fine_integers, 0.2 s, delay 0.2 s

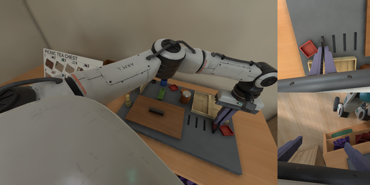R 250 -351 302, 0 0 -100, 0 100 0, 128. L 584 30 78, 0 0 -100, -44 90 0, 6. Base. Head 49 44. Camera 124 62 531, 47 54 -69, 75 -66 0
25043,-35091,30206,24,31415,0,12800,58425,3003,7792,-7135,30588,-67,587,0,0,0,8549,7665

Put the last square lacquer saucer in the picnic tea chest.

25015,-35093,30215,25,31411,0,12800,57716,5452,15295,-6172,30801,-28,0,-1,0,1,8546,7665
